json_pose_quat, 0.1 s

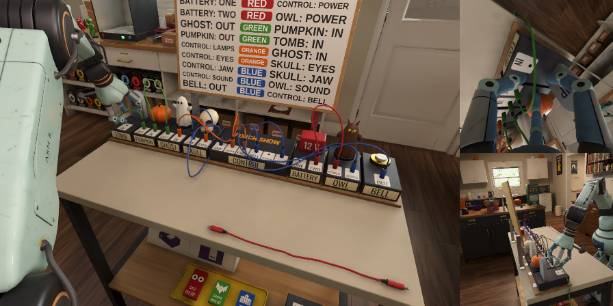R 597 393 95, 42 1 -91, 91 -1 42, 39, tips 0 -28 147, 24 14 146, -24 14 146. Base. Camera -41 -224 491, 77 30 -56, 36 -93 0
{"arm": {"position": [0.597, 0.393, 0.095], "rotation": [0.150, 0.692, 0.689, 0.157], "gripper": 0.039, "thumb": [0.000, -0.028, 0.147], "index": [0.024, 0.014, 0.146], "middle": [-0.024, 0.014, 0.146]}, "base": [0.000, 0.000, 0.000]}

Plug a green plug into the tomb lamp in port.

{"arm": {"position": [0.597, 0.392, 0.095], "rotation": [0.150, 0.692, 0.689, 0.158], "gripper": 0.037, "thumb": [0.000, -0.025, 0.147], "index": [0.022, 0.013, 0.146], "middle": [-0.022, 0.013, 0.146]}}
